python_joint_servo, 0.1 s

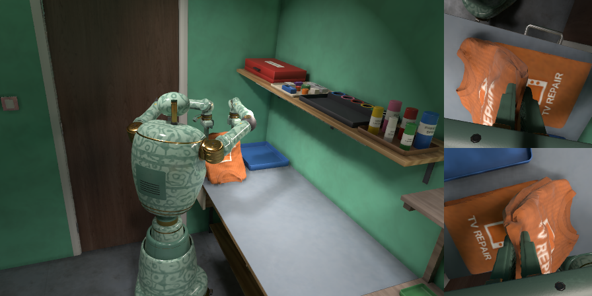R joints 114 18 -98 63 -115 117 49, 596 -138 258, -2 -3 -100, -69 -72 3, 8. L joints 116 12 -93 90 142 -108 69, 462 -2 259, -1 -3 -100, 69 72 -3, 8. Torso joints 290. Base. Camera -1337 -907 1107, 83 37 -42, 42 -91 5
right.servo_j([1.994, 0.321, -1.717, 1.104, -2.011, 2.038, 0.855])
right.gripper.move(0.008)
left.servo_j([2.026, 0.211, -1.623, 1.577, 2.482, -1.892, 1.199])
left.gripper.move(0.008)
torso.move(0.290)
base.move(0.000, 0.000, 0.000)

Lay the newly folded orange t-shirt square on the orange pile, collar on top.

right.servo_j([1.977, 0.280, -1.719, 1.045, -2.013, 2.025, 0.842])
right.gripper.move(0.007)
left.servo_j([2.007, 0.228, -1.626, 1.571, 2.463, -1.892, 1.177])
left.gripper.move(0.006)
